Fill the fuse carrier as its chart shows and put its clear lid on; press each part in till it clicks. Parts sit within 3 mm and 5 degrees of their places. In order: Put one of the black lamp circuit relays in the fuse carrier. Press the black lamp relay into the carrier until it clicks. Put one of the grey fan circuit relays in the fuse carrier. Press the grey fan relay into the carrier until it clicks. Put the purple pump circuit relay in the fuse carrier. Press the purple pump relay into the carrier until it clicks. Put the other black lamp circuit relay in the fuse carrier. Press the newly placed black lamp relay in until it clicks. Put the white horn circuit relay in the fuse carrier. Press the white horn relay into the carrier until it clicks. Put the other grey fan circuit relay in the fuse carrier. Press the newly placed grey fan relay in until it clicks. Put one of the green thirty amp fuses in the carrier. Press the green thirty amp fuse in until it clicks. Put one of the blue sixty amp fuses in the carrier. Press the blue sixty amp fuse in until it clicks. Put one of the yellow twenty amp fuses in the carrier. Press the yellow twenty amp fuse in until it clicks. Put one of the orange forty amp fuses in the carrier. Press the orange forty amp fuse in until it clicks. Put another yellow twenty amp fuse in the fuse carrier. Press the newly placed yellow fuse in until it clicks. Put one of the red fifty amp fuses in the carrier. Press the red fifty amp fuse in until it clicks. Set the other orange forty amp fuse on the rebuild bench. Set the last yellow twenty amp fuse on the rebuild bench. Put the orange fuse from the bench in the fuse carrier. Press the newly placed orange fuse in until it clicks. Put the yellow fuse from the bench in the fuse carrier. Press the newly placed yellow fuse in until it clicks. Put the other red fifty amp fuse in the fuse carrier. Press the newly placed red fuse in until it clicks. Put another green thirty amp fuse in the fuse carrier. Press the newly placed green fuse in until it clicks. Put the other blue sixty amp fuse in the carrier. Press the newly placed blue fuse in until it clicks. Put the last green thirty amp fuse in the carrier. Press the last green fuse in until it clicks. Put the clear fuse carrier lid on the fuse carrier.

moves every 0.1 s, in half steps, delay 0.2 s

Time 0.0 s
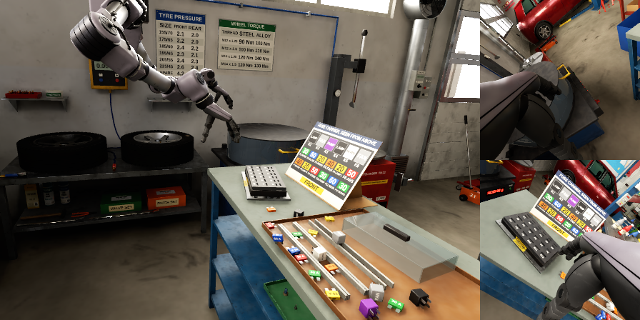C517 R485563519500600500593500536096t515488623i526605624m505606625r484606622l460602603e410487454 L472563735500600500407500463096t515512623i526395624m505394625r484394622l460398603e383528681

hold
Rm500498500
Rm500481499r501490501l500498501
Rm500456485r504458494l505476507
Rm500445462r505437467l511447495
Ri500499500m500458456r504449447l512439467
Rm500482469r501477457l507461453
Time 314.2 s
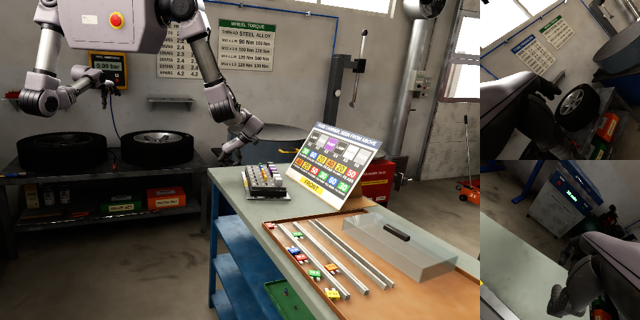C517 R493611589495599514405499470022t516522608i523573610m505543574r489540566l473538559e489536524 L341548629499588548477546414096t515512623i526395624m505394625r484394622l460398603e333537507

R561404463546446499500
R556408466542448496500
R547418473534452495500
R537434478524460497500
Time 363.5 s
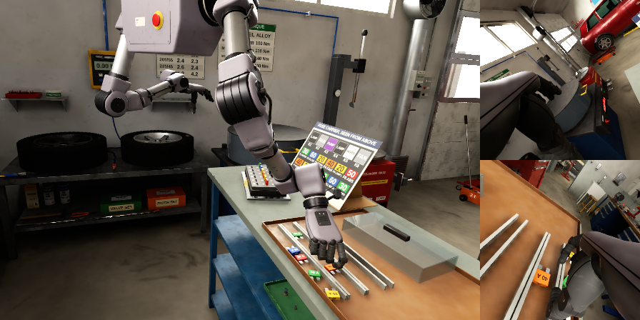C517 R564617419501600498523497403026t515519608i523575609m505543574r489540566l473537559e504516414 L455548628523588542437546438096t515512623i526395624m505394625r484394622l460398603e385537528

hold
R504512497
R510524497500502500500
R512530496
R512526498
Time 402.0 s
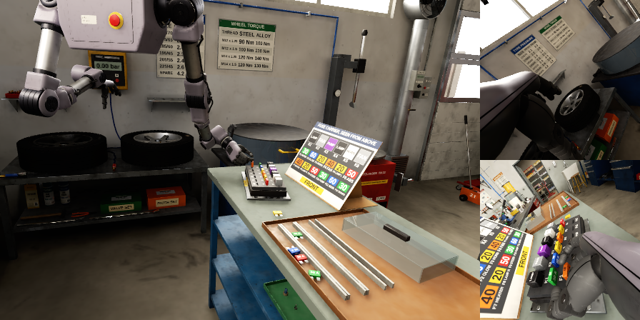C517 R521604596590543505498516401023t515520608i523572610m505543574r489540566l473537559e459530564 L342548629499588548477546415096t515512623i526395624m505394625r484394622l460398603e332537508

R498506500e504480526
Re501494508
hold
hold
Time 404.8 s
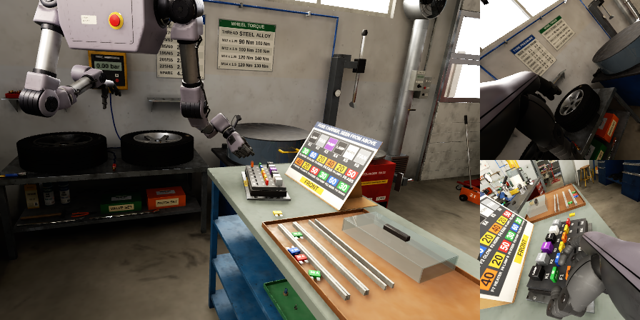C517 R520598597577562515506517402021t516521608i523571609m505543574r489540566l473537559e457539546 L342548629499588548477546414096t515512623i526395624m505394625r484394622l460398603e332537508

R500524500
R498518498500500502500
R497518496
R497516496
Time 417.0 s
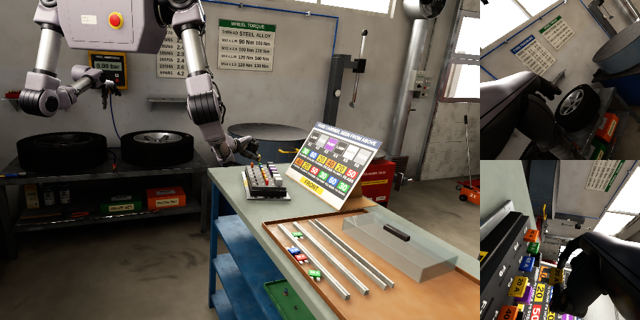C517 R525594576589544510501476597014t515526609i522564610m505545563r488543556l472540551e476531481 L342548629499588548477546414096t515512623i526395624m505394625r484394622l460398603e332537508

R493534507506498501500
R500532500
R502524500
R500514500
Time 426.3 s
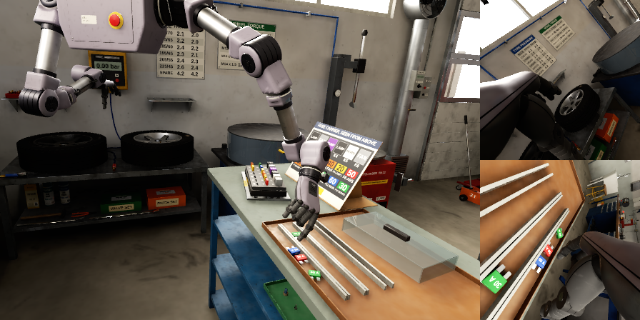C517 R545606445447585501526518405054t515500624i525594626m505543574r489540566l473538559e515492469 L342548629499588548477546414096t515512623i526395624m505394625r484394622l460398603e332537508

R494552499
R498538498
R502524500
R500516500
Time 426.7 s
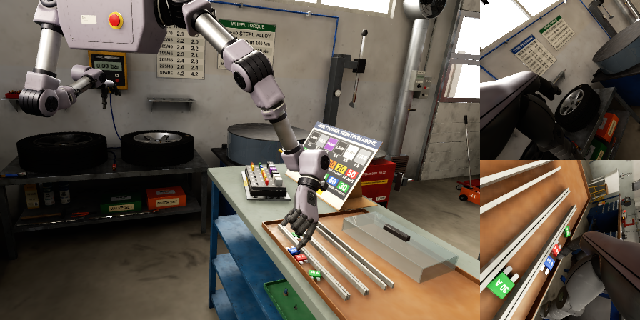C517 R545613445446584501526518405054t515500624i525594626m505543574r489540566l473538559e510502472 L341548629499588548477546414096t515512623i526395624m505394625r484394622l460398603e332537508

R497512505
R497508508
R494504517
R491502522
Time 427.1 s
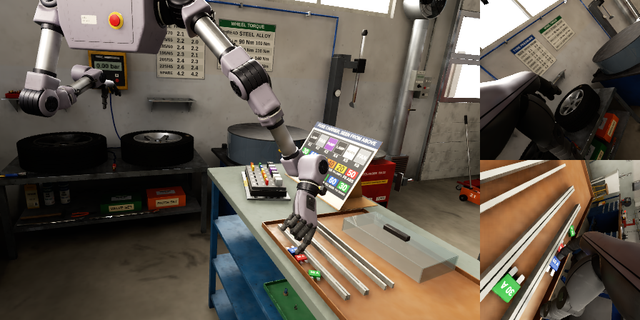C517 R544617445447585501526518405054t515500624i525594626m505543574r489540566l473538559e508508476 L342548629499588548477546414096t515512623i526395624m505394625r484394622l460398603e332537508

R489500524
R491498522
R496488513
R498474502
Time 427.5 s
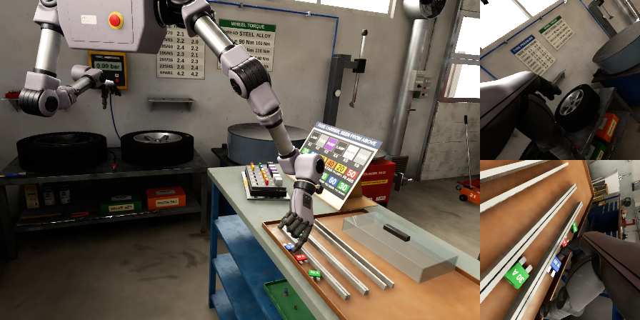C517 R543617450447585501526518405054t515500624i525594626m505543574r489540566l473538559e508507475 L341548629499588548477546414096t515512623i526395624m505394625r484394622l460398603e332537508

R502450500
R500436502
R498452502
R496478501
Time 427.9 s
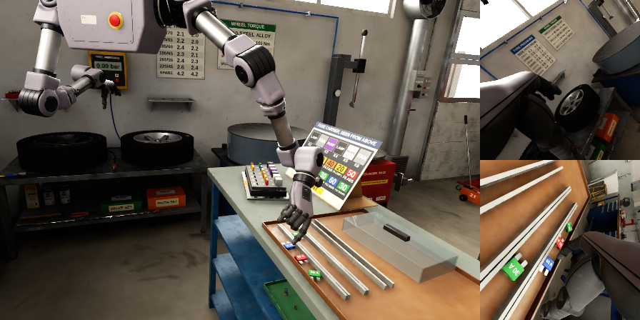C517 R543610451447585501526517405054t515500624i525594626m505543574r489540566l473538559e511499470 L341548629499588548477546414096t515512623i526395624m505394625r484394622l460398603e332537508

hold
hold
R506516475496504488500t500503500
R509532450490510475500t500506497i500497500
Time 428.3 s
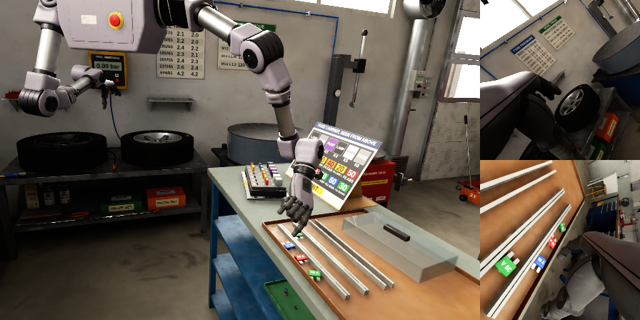C517 R542606451447585501526518405054t515500624i525594626m505543574r489540566l473538559e516489469 L341548629499588548477546414096t515512623i526395624m505394625r484394622l460398603e332537508

R509546426487514464500t500510492i499493496
R511548422485514456500t500510488i499490492
R509546422483514456500t500510487i499490488
R502538433486512462500t500504493i499491487
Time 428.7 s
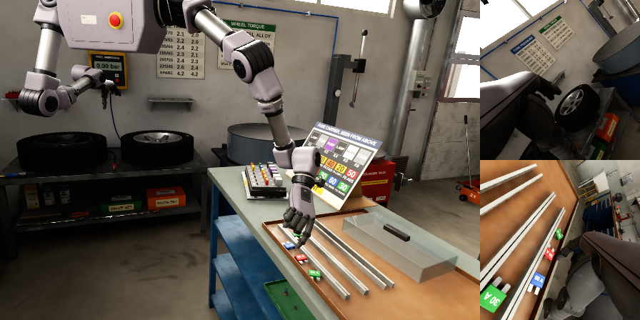C517 R545612440463593498522507403043t515508619i524588624m505543574r489540566l473538559e510496466 L342548629499588548477546414096t515512623i526395624m505394625r484394622l460398603e332537508

R502524461490506475500t500504496i500497493
Rt500503499i500496496
Rt500502499i500499500
Rt500508498i499491497m500500498r500500498l500500498
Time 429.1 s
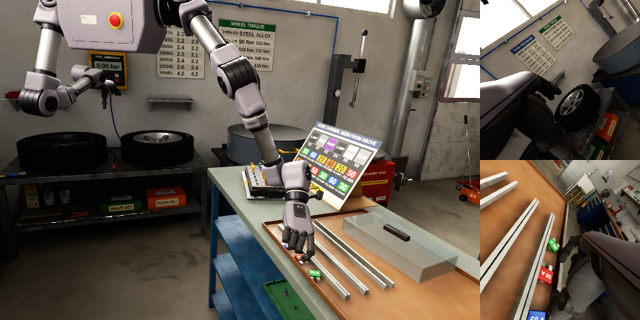C517 R546619429483598493516495401030t515516609i524578611m505543574r489540566l473538559e500507466 L341548629499588548477546414096t515512623i526395624m505394625r484394622l460398603e332537508

Rt500501499i500499499m500501500r500499500l500500501
Ri500500499m500500501r500500501l500500501
R502504498t500497501i500503501m500500501r500500501l500500501
R503514493500498498500
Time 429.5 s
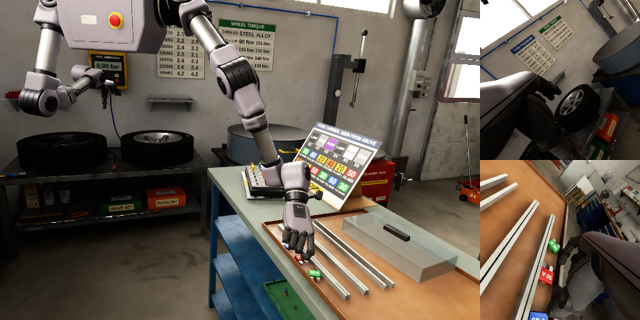C517 R547619429484598492516495401023t515521608i523573609m505544574r489540565l473537559e500508466 L341548629499588548477546414096t515512623i526395624m505394625r484394622l460398603e332537508

R505520493
R505522493
R505516495
R503514495
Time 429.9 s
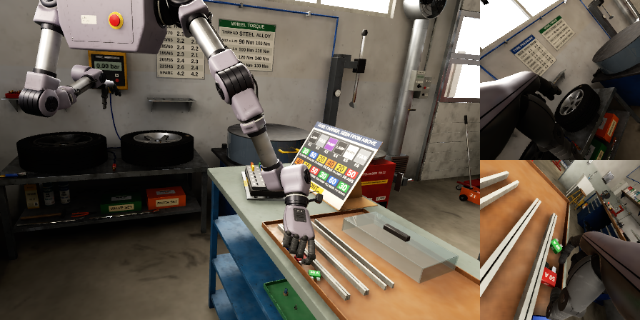C517 R547622428485598492516495402026t515518609i523575610m505544574r489540566l473538560e498511469 L341548629499588548477546414096t515512623i526395624m505394625r484394622l460398603e332537508

R502510498
R502510500
R500508502
hold
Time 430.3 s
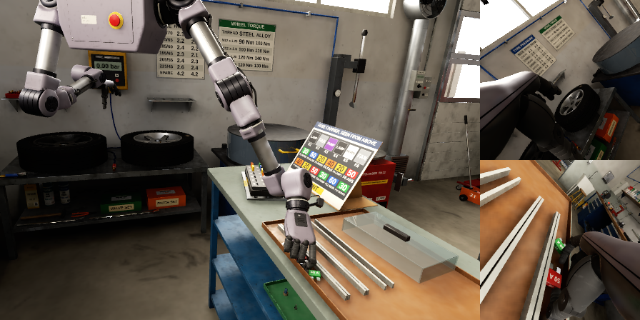C517 R548624427485598492516494402027t515518608i523575610m505544574r489540566l473537560e498517476 L342548629499588548477546414096t515512623i526395624m505394625r484394622l460398603e332537508

hold
Rt502500501
Ri500500501
Rt503503501i500499501
Rt502506501i500496501
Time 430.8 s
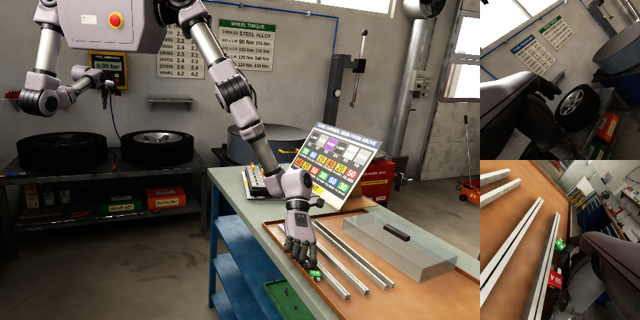C517 R548624427485599491516493402027t514518608i523574609m505544574r489540566l473537560e497519478 L342548629499588548477546414096t515512623i526395624m505394625r484394622l460398603e332537508

Ri500496500
Ri499495500
Ri500495500
Rt501503500
Ri500495500
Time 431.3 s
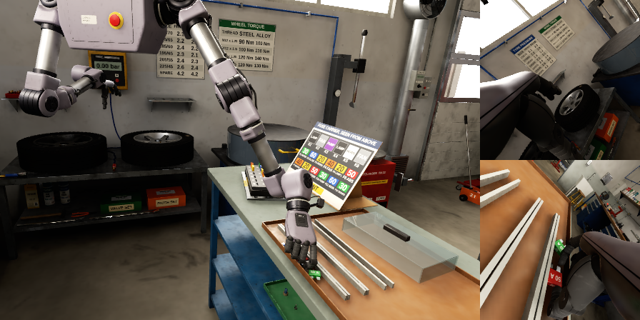C517 R548624426486598491516493402022t515521608i523571609m505544574r489540566l473537560e497519478 L342548629499588548477546414096t515512623i526395624m505394625r484394622l460398603e332537508

Rt500502500
Rt500502500i500495500
Rt500503500i500501500
Rt500499500i500499500
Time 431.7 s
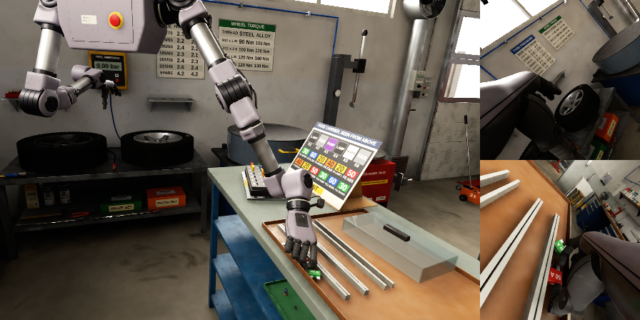C517 R549624426486598490516493402018t515524608i523569609m505544574r489540566l473537560e497519479 L342548629499588548477546414096t515512623i526395624m505394625r484394622l460398603e332537508

Rt501501499i500497499m500500499r500500499l500500499
Rt501503498i500494498m500500497r500500497l500500497
Rt500505498i499493498
R495506507m500500497r500500497
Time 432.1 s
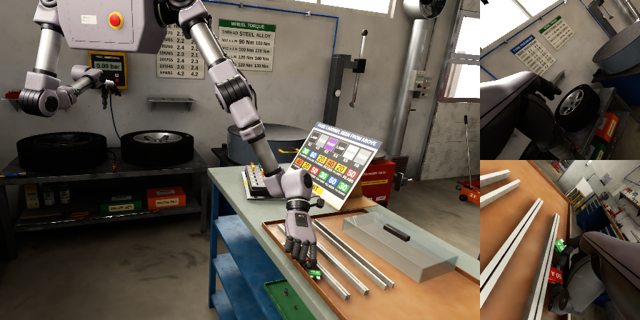C517 R549624426486598490516493402017t515525608i523569609m505544574r489540566l473538559e497519479 L342548629499588548477546414096t515512623i526395624m505394625r484394622l460398603e332537508

R497500505m500500497r500500497l500500498
R497494505t501504500i500493498m500500497l500500498
R496484503m500500497r500500497l500500498
R500470500t501502500i500495499m500500497r500501497l500500498
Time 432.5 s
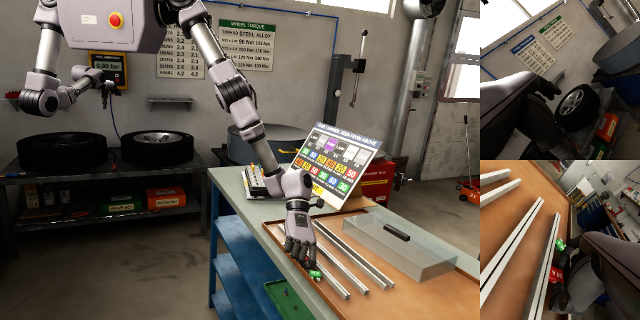C517 R548624427485599491516494402014t515527607i523568609m505544570r489540562l473538556e497519478 L342548629499588548477546414096t515512623i526395624m505394625r484394622l460398603e332537508

R502458498i500496499m500500497l500501498
R500454500m500500497r500501498l500501498
R498468500t501504499i500495498m500500497r500501498
Ri500494497m500501498l500501498
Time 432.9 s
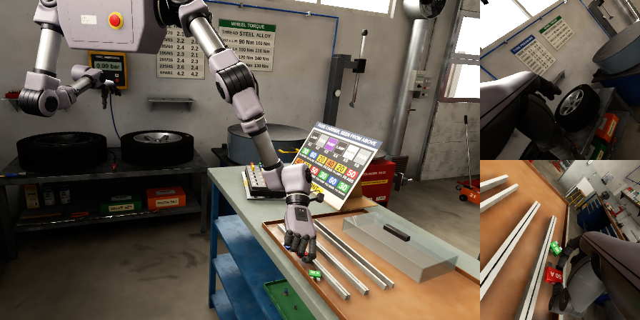C517 R548619427485599491517494402015t515526608i523567610m505544566r488541558l473538554e499509467 L342548629499588548477546414096t515512623i526395624m505394625r484394622l460398603e332537508

Ri500495498m500501498r500501499
Rt501502500i500497499m500501500l500501499
R503498506t500501500m500500501r500500501l500500501
R505488534497500505500m500499502r500500502
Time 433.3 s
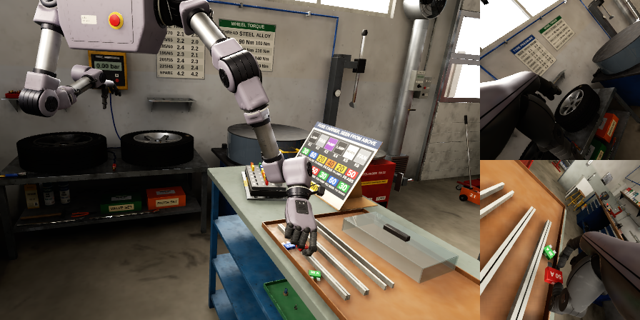C517 R548615427485599492517494402015t515526608i523567610m505545563r488542556l472539551e501503463 L341548629499588548477546414096t515512623i526395624m505394625r484394622l460398603e332537508

R508474566493498509500m500499502r500499502l500500502
R509466592489496510500t501504499i500496498m500500502
R507464604489496510500i500495498m500500501
R504472613491498507500t501505499m500500499r500500499l500500499
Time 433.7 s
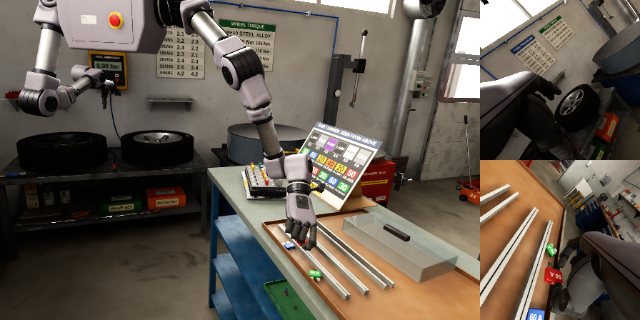C517 R548613433483598490517493402015t515525608i523567610m505544565r488542558l472539553e504500464 L341548629499588548477546414096t515512623i526395624m505394625r484394622l460398603e332537508

R503480615493498505500t501506499i500494498m500500498r500501498
R498490613496496503500i500493497m500501498l500501498
R497496616500496500500t501507498m500501498
R496500614502498498500
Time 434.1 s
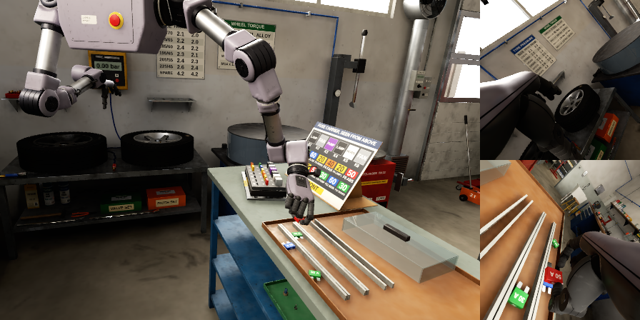C517 R549607455479596483520487403015t515526608i523567610m505544565r488542557l472539552e512495468 L342548629499588548477546414096t515512623i526395624m505394625r484394622l460398603e332537508

R497504616503498495500
R492514614505500495500t501505499r500501499
R489524607509502495500t501504499i500494497
R488536595513502494500t501502500i500496498m500500501r500500501
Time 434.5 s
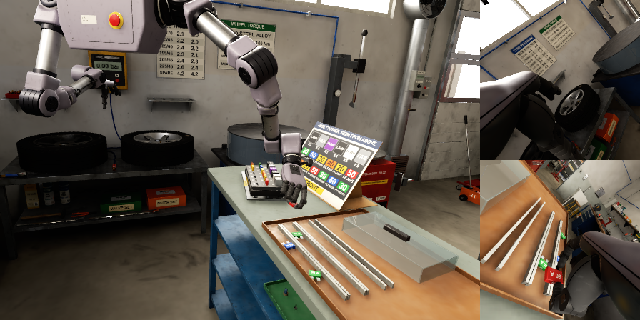C517 R549606478481597483522487403015t515527608i523567610m505545563r488542557l472540551e513501474 L342548629499588548477546414096t515512623i526395624m505394625r484394622l460398603e332537508

R490544582513502494500m500499502r500499502l500499501
R493550550507502495500l500499502
R499550518504502497500t501504499i500495498
R500548500l500500501
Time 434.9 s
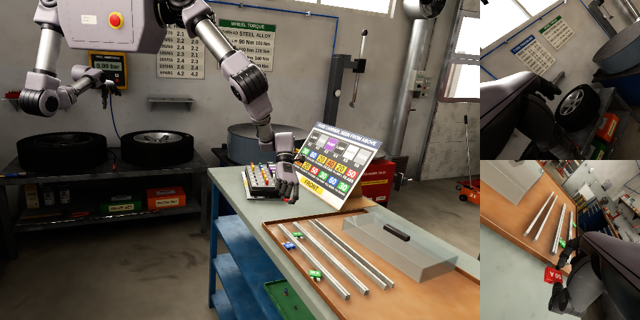C517 R547613498484598490520493402015t515526608i523567610m505545564r488543557l472540551e507513482 L342548629499588548477546414096t515512623i526395624m505394625r484394622l460398603e332537508

R500540498t500505498i499494497m500501499r500500499l500501499
R498530500t500506498i499493497l500501498
R500520500t501507498m500501498
R500512500t501504499i500495497r500501499
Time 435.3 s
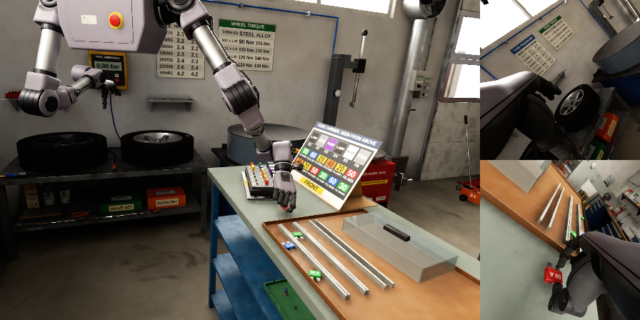C517 R546622501485598492519495402015t515526608i523567610m505544565r488542558l472540553e501522489 L342548629499588548477546414096t515512623i526395624m505394625r484394622l460398603e332537508

Rt501502500i500496498m500499500
Rm500499502r500500501l500499501
Rm500499503r500499502l500499502
hold
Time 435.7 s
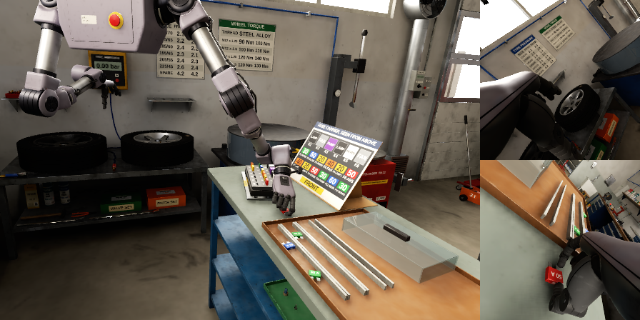C517 R546625501485599492519495402015t515526608i523567610m505545563r488543556l472540551e500525492 L342548629499588548477546414096t515512623i526395624m505394625r484394622l460398603e332537508

Rt501500500i500499499m500500503r500499503l500499503
Rt500496501i500504500m500500506r500499505l500499504
Rt501495500i501507500m500500506r500498507l500499505
Rt500493501i501508500m500500506r500499505l500499504
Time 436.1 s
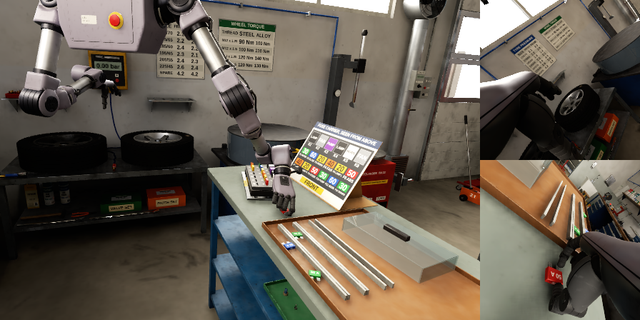C517 R546625501485599492519495402015t515526608i523567610m505544566r488542559l473539553e500525492 L342548629499588548477546414096t515512623i526395624m505394625r484394622l460398603e332537508

Ri501506499r500499503l500499503
Rt500498500i501504499
Ri500501500r500500501
R500498500i500499500
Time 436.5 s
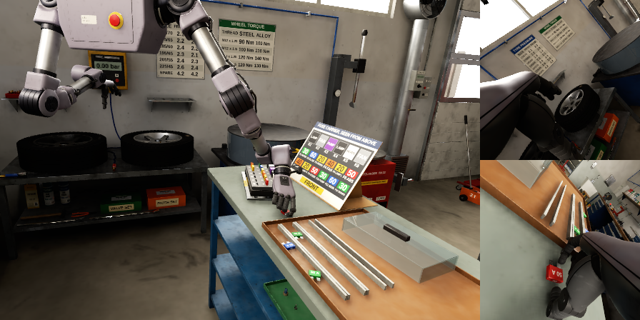C517 R546625501485599492519495402026t515519609i523575610m505544574r489540565l473538559e500525492 L342548629499588548477546414096t515512623i526395624m505394625r484394622l460398603e332537508

R502490500
R502480498i500499500
R502466498
R500460500500496500500
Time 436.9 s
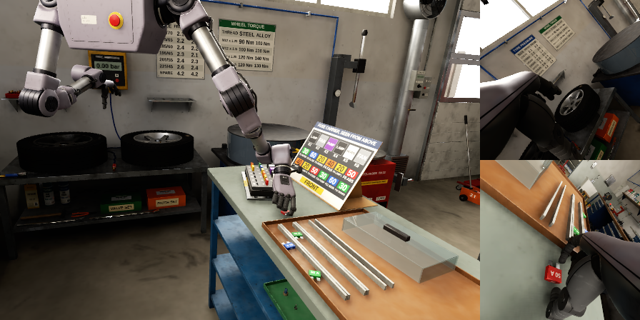C517 R546624501485599492519495402026t515519609i523575609m505544574r489540566l473537559e500524491 L341548629499588548477546414096t515512623i526395624m505394625r484394622l460398603e332537508

R507466505500482500500
R513482508498466502500
R518492512498450502500
R518494510496438503500
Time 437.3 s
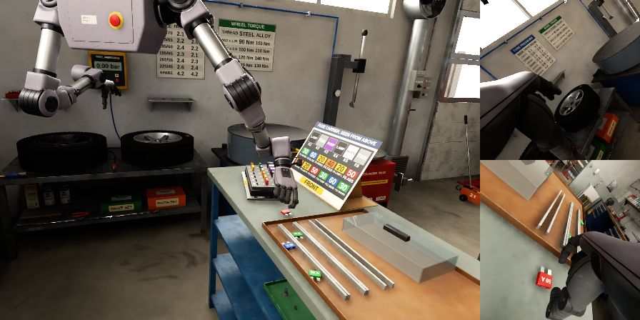C517 R547617501486599490527494404026t516519609i523575609m505544574r489540566l473537560e503518485 L342548629499588548477546414096t515512623i526395624m505394625r484394622l460398603e332537508

R514496502492430503500
R508498497490428503500
R503500492488426502500
R500500488486426502500
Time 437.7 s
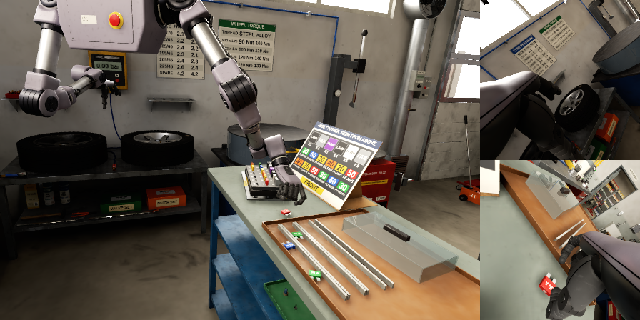C517 R551616502490598481566492425026t516519609i523575609m505544574r489540566l473537560e501518481 L342548629499588548477546414096t515512623i526395624m505394625r484394622l460398603e332537508

R496502488486426502500
R491502491484428504500
R485504496482430503500
R482506499484434500500
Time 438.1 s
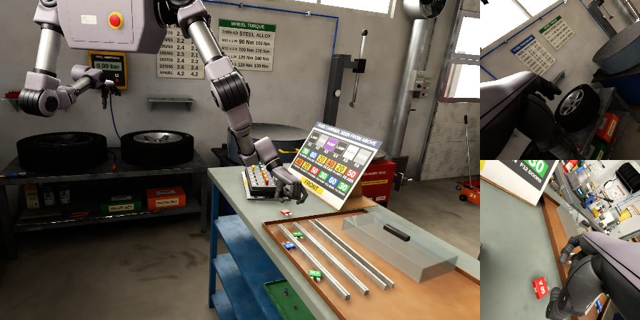C517 R551616500501595469594489468026t516519609i523575609m505544574r489540566l473537560e495517473 L342548629499588548477546414096t515512623i526395624m505394625r484394622l460398603e332537508

R480506501486442500500
R482506501488454500500
R488504502492472499500
hold
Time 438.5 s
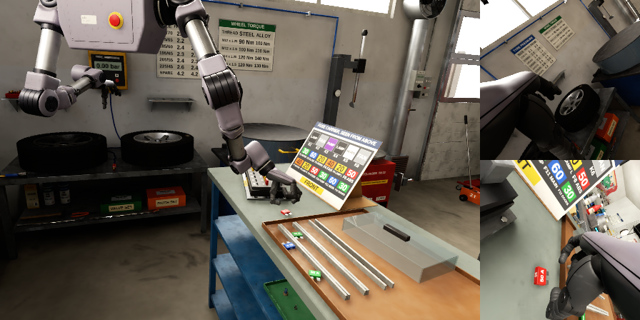C517 R548616500515591461599489512026t516519609i523575609m505544574r489540566l473537560e489516467 L341548629499588548477546414096t515512623i526395624m505394625r484394622l460398603e332537508

hold
hold
R505514503500482502500t500502500i500497500
R507528507500468502500t500503500i500498500r500500499
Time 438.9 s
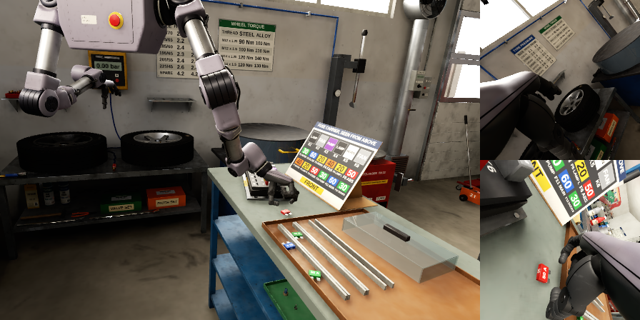C517 R548617500519590460597489521026t516519609i523575609m505544574r489540566l473537560e487516466 L342548629499588548477546414096t515512623i526395624m505394625r484394622l460398603e332537508

R507534507500472502500t500502500i500499500r500499500
R507530509i500499500r500499500
R507524509t500503499i500497499m500500499r500500499l500500499
R503520506t500500499i500499500m500499500r500501500l500501500
